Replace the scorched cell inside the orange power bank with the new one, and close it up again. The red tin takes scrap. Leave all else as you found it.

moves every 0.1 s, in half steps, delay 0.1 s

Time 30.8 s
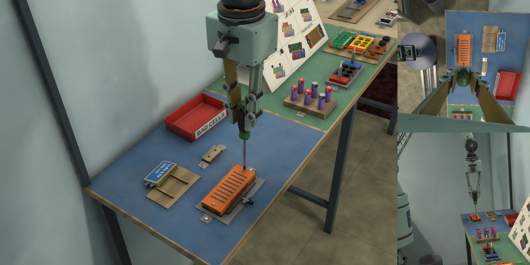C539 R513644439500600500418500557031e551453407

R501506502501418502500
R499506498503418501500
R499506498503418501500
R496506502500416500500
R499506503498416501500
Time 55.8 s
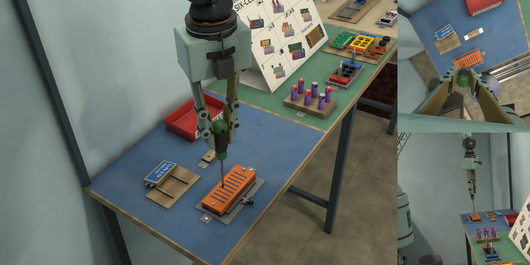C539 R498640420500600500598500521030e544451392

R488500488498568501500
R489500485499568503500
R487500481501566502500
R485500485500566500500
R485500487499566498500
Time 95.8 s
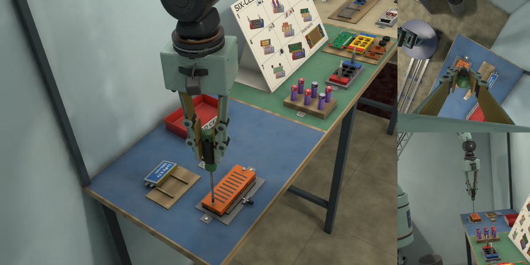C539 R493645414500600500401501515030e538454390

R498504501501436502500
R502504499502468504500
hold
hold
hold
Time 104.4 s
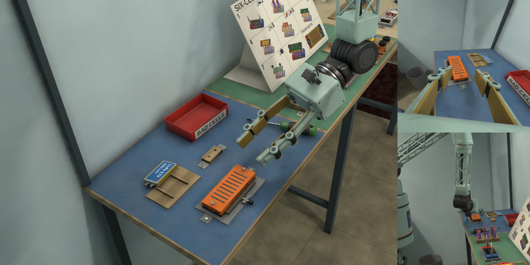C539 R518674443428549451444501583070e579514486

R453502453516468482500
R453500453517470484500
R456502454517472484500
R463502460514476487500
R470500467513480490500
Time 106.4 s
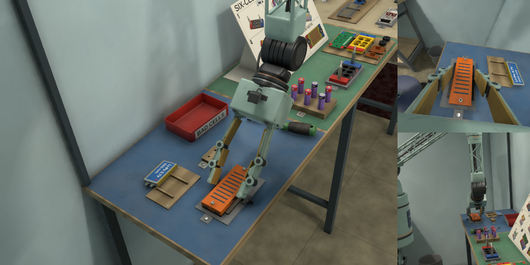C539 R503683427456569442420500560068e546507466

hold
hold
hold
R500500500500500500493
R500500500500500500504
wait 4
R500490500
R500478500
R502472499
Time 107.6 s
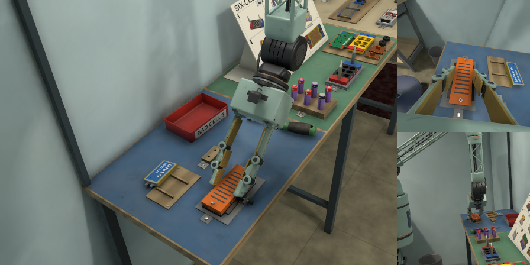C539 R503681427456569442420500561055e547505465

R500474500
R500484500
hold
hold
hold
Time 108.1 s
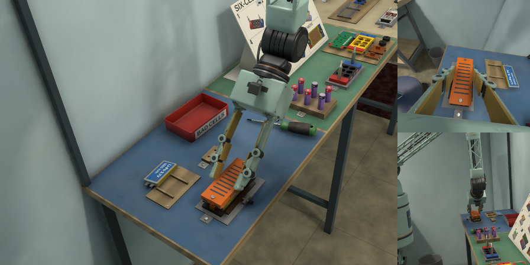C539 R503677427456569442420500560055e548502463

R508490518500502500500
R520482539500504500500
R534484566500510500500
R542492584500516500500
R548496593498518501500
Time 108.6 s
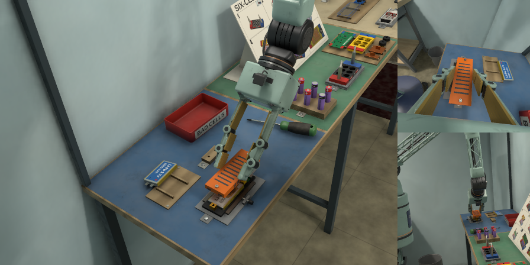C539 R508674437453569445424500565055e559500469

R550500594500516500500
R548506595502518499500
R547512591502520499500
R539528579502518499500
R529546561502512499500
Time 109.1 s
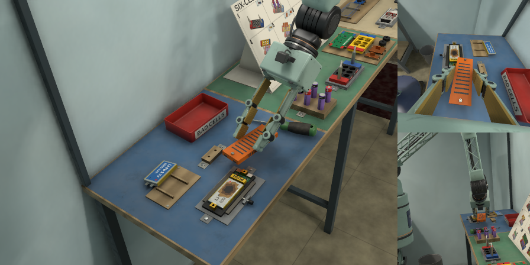C539 R521676462444568452436500576055e578504480

R515552533502506499500
R504544509
R499524498
hold
R499500498
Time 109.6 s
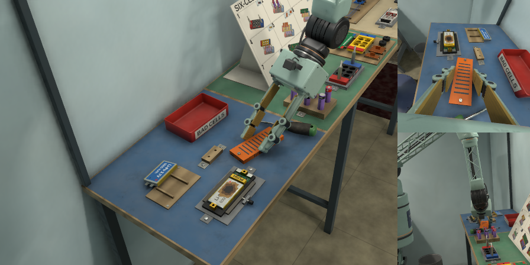C539 R524686468442568455439500579055e580512485

hold
hold
hold
R500500500500502500515
hold
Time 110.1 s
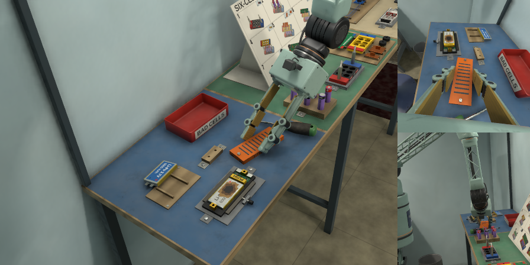C539 R524686468442568455439500579055e579512485

hold
hold
hold
hold
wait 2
R500482500500498500500
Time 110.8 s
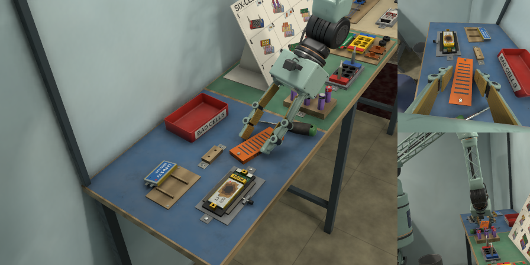C539 R524685468442568455439500579070e579512485

R498464496500498500486
R490450478502492499500
R481450456502486499500
R469466430500480500500
R462486414498478501500
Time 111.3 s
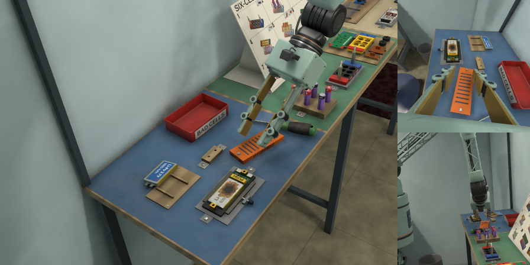C539 R520674459447569451432499573056e574501476

R458500409497478499500
R462502410497478499500
R469502426498484501500
R477502447498488501500
R490500472
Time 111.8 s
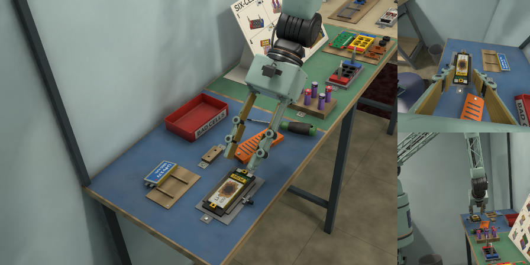C539 R511675438456569443421500561056e558500468

R497500493
hold
hold
R494516492
R490532487
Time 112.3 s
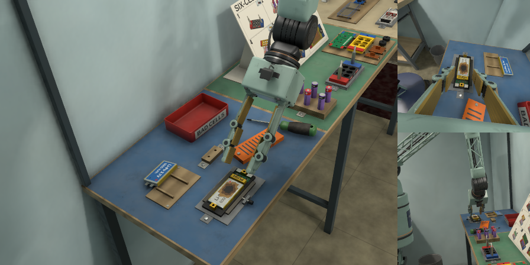C539 R510676437456569442420500561056e556501468

R491538489
R496534495
R500520500
hold
hold
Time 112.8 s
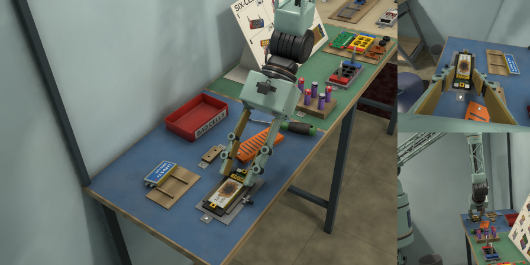C539 R509683435456569442420500560056e553508471

R500500500502502499460
R500500500500500500460
R502500499500500500460
R500500500500500500460
R499500498500500500460
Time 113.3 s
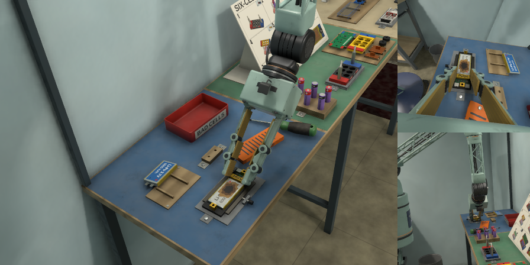C539 R509683435456569442421500561040e554507471

R500500500500500500490
R500500500500500500490
R500500500500500500490
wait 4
R500490500
R500482500
R500472500
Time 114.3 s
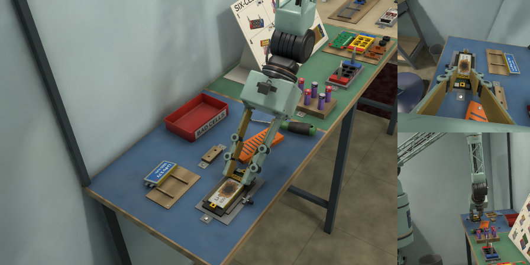C539 R509682435456569442421500561040e554506470

R500476500
R498480501
R500480500
R500488500
R500496500
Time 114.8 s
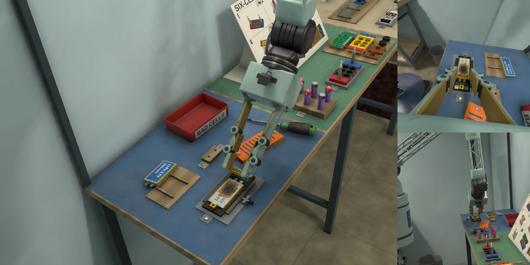C539 R509676435456569443421500561040e555501467

hold
hold
R489490485
R475482467
R457484442
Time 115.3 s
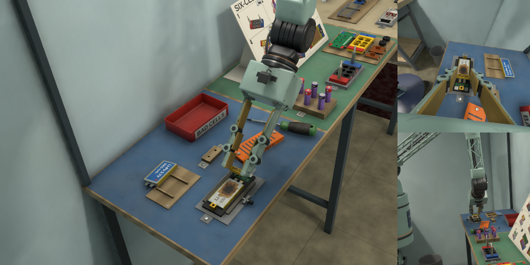C539 R508675433456569442421500561040e553499465

R444492427
R436498419499500503500
R435500417
R435504417
R438512418
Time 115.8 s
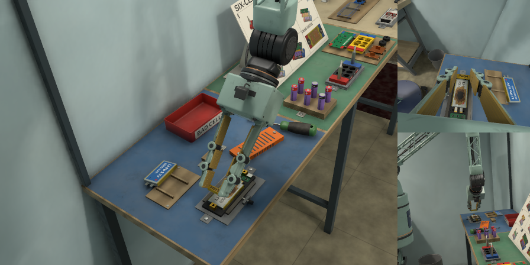C539 R492673413457569442420500560040e534497450

R450532432
R464550453
R481552478
R495542493
R501524502
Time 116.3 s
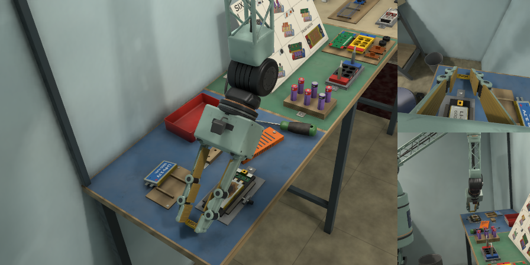C539 R482683399456568442420500560040e521508447

hold
hold
hold
R500500500500500500516
hold
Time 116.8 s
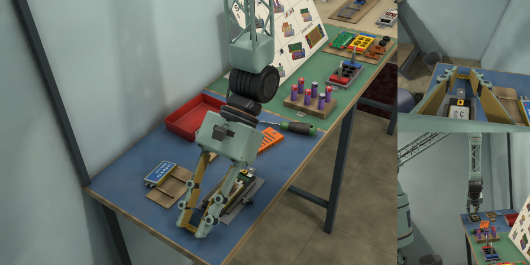C539 R482685399456569442421500561039e521509447

hold
hold
hold
hold
hold
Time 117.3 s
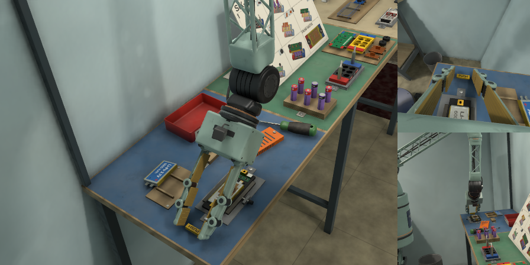C539 R482685399455568442421500561056e521509447

hold
hold
hold
hold
hold
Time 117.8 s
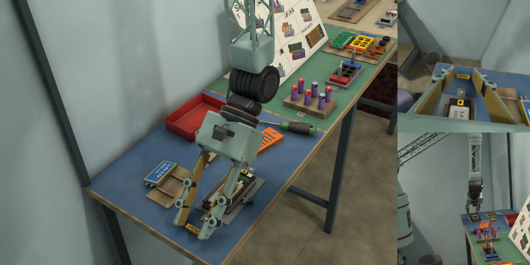C539 R482685399455568442421500561056e521509447

hold
hold
R500498500
R500484500
R502466504501500497500
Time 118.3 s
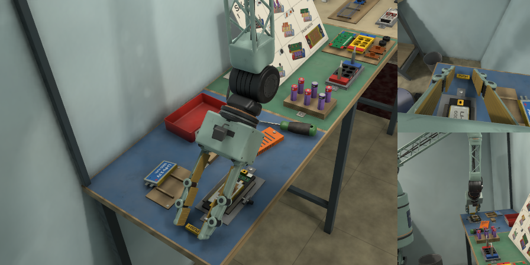C539 R482685399455568442421500561056e521508447

R512452517508500494500
R525450531515500489500
R538466547519500483500
R546486560524498481500
R553500571524498481500
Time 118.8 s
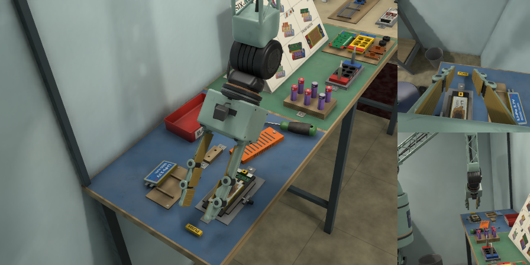C539 R488674408461578451421500561056e531489439

R556502573522500481500
R548504564519500483500
R535504546516498486500
R518504525511498491500
hold
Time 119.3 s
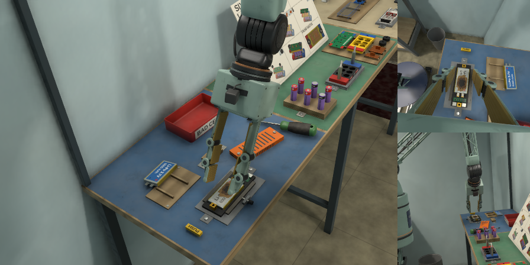C539 R500674423472589464421499561056e538483439

R500502500
hold
R499504498
R495518493
R491532489
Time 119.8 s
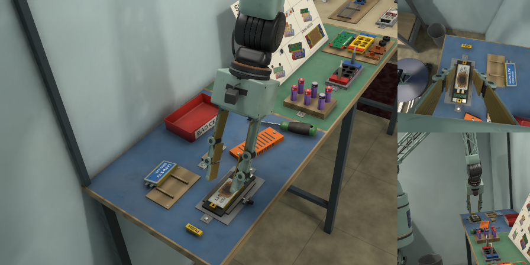C539 R500675423473590465420500561056e536484438

R493538490
R498534495
R499520498
R500508500
hold
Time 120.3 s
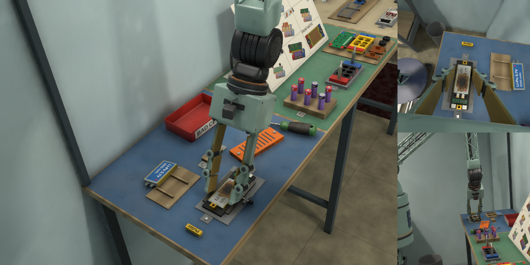C539 R499683422473590465420500560056e531490441

R500500500500502500486
hold
R500498500500500500500
hold
hold
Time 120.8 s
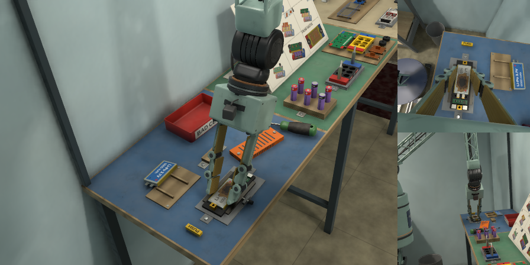C539 R499683422473590465421500561045e532490441

R500500500500500500494
hold
hold
R500486500
R500474500
R500466500
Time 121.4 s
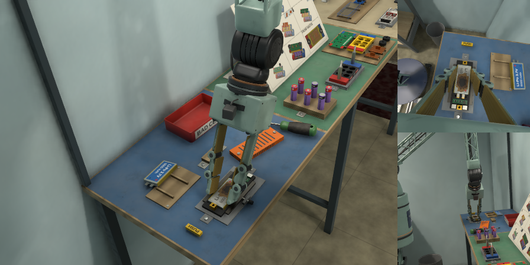C539 R499681422473590465421500561045e533487439

R500470500
R500482500
hold
hold
hold
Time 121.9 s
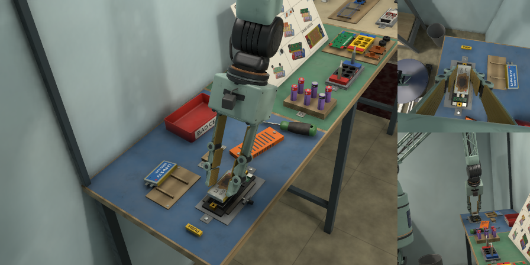C539 R499676421473590465421500561045e535484437

R497490519501502502500
R492480541502504504500
R486480567500506504500
R480486588498508505500
R476492600494508507500
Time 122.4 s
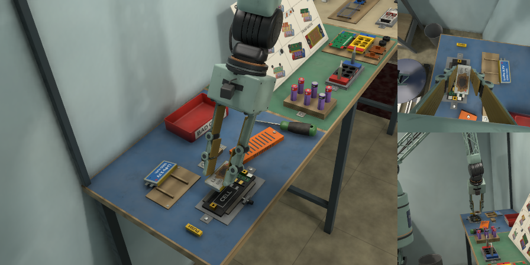C539 R496673432470589466423498563045e540483442

R478494604493508505500
R477496602495508504500
R475498601
R475498601
R475498601
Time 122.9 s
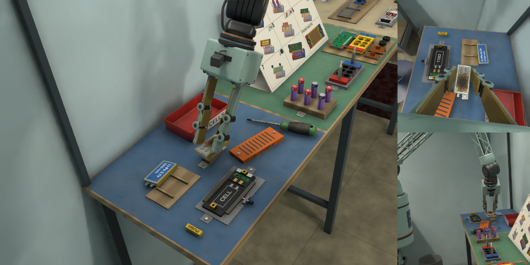C539 R490672460467586462426501567045e546491454

R475498601504504500500
R475498601506504499500
R472500600508502499500
R475498596507500497500
R477500582507500497500
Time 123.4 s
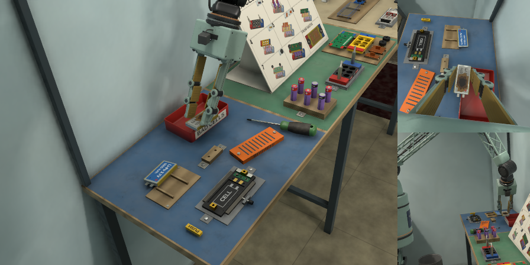C539 R484671487469588464426501567045e547501462

R482500563508502499500
R490500533
R495498509
R497498499503500501500
hold
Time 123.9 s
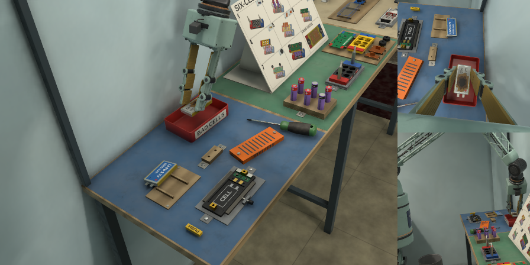C539 R481671498470590467426500568045e547503464

hold
R499516498
R499534498
R499546498
R499546498
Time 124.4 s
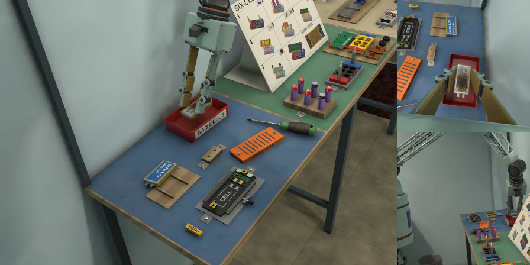C539 R481676498471590467426500567045e545508466

R500540500
R500530500
R502514499
hold
hold
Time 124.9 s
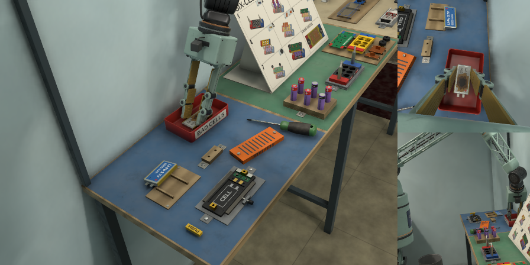C539 R481684498470590467426500567045e544512468

R500500500500500500510
R500500500500500500506
hold
hold
hold
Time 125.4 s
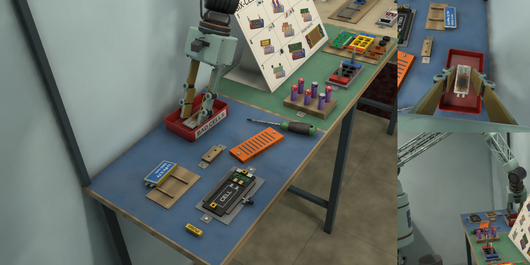C539 R481684498470590467426500567051e544512468

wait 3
R498482501
R498464501
R500452500
R501452497
R493448484494498501500
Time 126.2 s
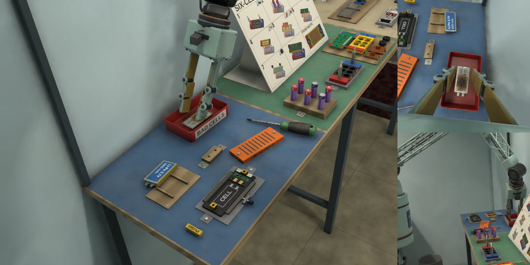C539 R481676498470590468426499567051e545505465

R487452466490496502511
R478472444483492505500
R471492425477488508500
R463510416474488509500
R461516408474490509500
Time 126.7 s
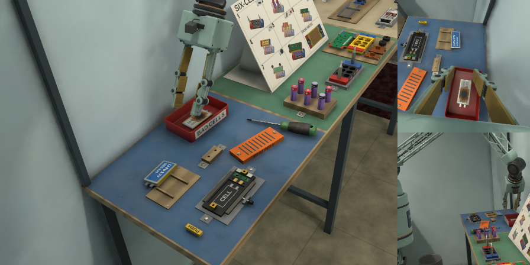C539 R475668484469584455422505562062e542505462

R462518405475490509500
R462520405477492508500
R461520406477492508500
R464520409477492508500
R469518424482494508500
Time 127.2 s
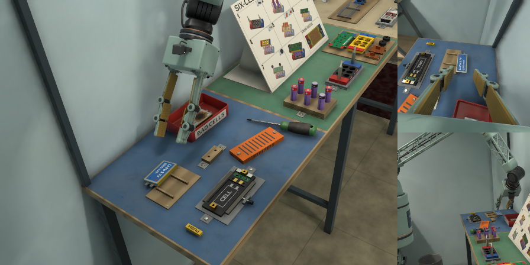C539 R465673459469572438417511554062e531515461

R478514444485496506500
R489506470
R495504489496498502500
hold
hold
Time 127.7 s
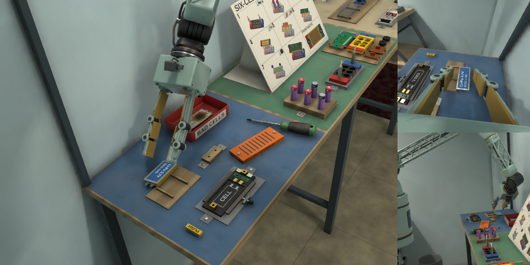C539 R461675449469566431415513550062e527519460

hold
hold
R496516495
R491532489
R491540489
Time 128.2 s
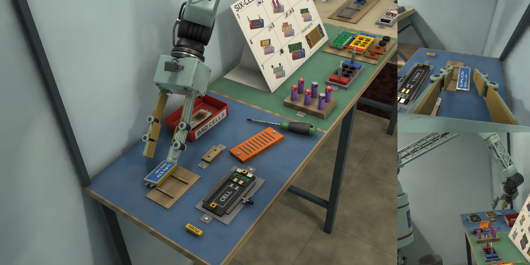C539 R461677449469565431415513550062e526522460

R496534495
R500520500
hold
hold
R500498500500502500479
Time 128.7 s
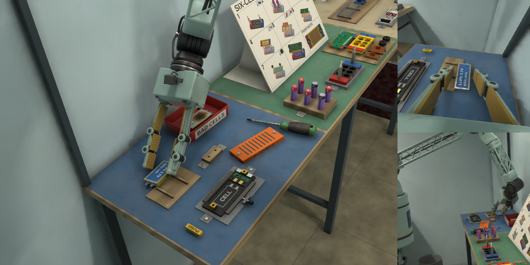C539 R460683447469565431415513550062e524526461

hold
hold
hold
hold
hold
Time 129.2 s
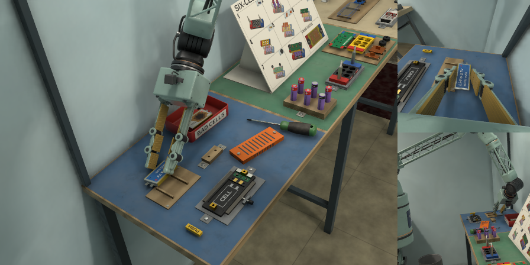C539 R460683447468565431415513551045e525526461

hold
R500500500500498500494
hold
hold
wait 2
R500488500
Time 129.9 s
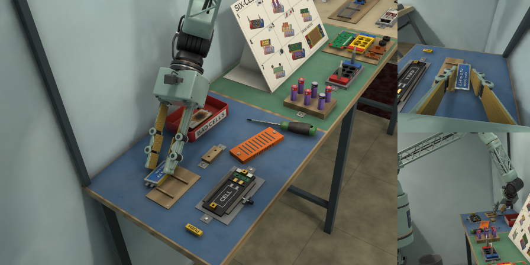C539 R460683448469565431415513550045e524526461

R500476500
R500468500
R500472500500500500500
R500482500
hold
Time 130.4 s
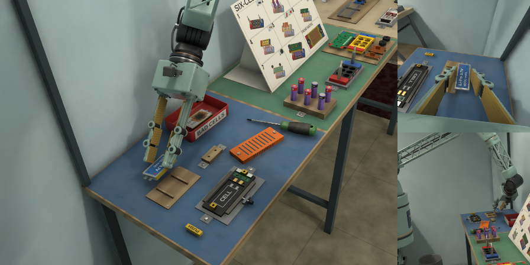C539 R460677448469565431415513551045e526520459

hold
hold
R498496505493518503500
R494494507485536505500
R503490507476554506500
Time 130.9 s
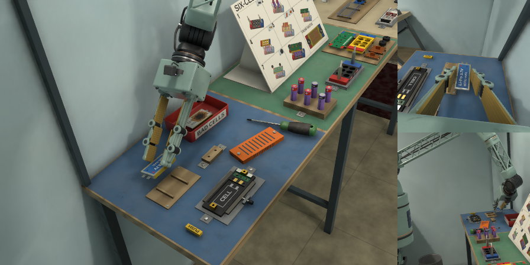C539 R459676448460561432421515560045e529521462

R512488501473562503500
R523488497473564499500
R526492491475562493500
R523494488476558491500
R519494489480556489500
